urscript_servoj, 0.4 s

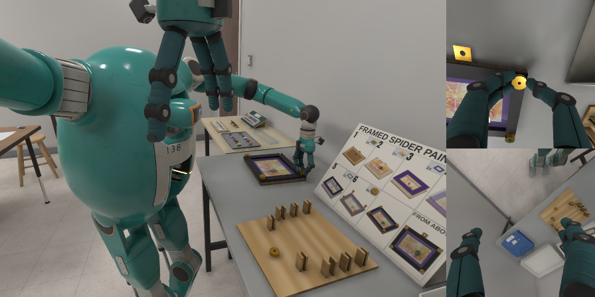R joints 95 80 -48 107 115 -115 -34, 370 -286 1195, 0 0 -100, 0 100 0, 126, tips 0 -75 146, 12 74 147, -12 74 147. L joints 43 71 -46 90 -103 77 -23, 441 418 806, 1 -1 -100, 67 -74 2, 17, tips 0 17 145, 12 -16 146, -12 -17 146. Torso joints 485. Base. Camera 529 -545 1264, -39 84 -37, 91 42 -1
servoj([1.6558, 1.4013, -0.8304, 1.8627, 2.0064, -2.0110, -0.5851]) # right
rq_move(0) # right
set_thumb([0.000, -0.075, 0.146]) # right
set_index([0.012, 0.074, 0.147]) # right
set_middle([-0.012, 0.074, 0.147]) # right
servoj([0.7438, 1.2448, -0.8045, 1.5773, -1.7963, 1.3524, -0.3956]) # left
rq_move(221) # left
set_thumb([0.000, 0.017, 0.145]) # left
set_index([0.012, -0.016, 0.146]) # left
set_middle([-0.012, -0.017, 0.146]) # left
set_torso([0.485])
set_base([0.000, 0.000, 0.0000])

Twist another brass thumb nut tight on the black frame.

servoj([0.7757, 1.2681, -0.8628, 1.5878, -1.7722, 1.3239, -1.2646]) # left
rq_move(251) # left
set_thumb([0.000, 0.007, 0.141]) # left
set_index([0.012, -0.010, 0.144]) # left
set_middle([-0.012, -0.011, 0.144]) # left
set_base([0.000, 0.000, 0.0002])
